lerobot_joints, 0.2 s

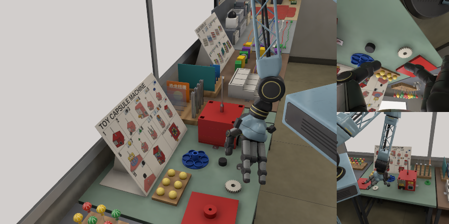R joints -13 56 8 142 -37 -30 -127, 372 238 82, 0 42 -91, -100 4 2, 59, tips 0 -42 166, 30 124 157, 0 40 168, -30 123 158. Torso joints 697. Camera -342 672 785, 82 -24 -52, -32 -94 -7
{"j1.pos": -12.9, "j2.pos": 55.8, "j3.pos": 7.7, "j4.pos": 142.4, "j5.pos": -36.5, "j6.pos": -30.5, "j7.pos": -127.1, "grip.pos": 38, "thumb_x.pos": 0.0, "thumb_y.pos": -42.1, "thumb_z.pos": 166.1, "index_x.pos": 30.3, "index_y.pos": 124.4, "index_z.pos": 157.1, "middle_x.pos": 0.0, "middle_y.pos": 39.7, "middle_z.pos": 168.3, "ring_x.pos": -30.3, "ring_y.pos": 123.3, "ring_z.pos": 158.3, "t1.pos": 696.8}

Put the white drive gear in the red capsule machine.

{"j1.pos": -15.2, "j2.pos": 61.2, "j3.pos": 6.3, "j4.pos": 142.3, "j5.pos": -38.2, "j6.pos": -35.2, "j7.pos": -131.3, "grip.pos": 39, "thumb_x.pos": 0.0, "thumb_y.pos": -41.7, "thumb_z.pos": 166.0, "index_x.pos": 30.3, "index_y.pos": 124.4, "index_z.pos": 157.7, "middle_x.pos": 0.0, "middle_y.pos": 39.6, "middle_z.pos": 168.4, "ring_x.pos": -30.3, "ring_y.pos": 125.2, "ring_z.pos": 156.5, "t1.pos": 696.9}
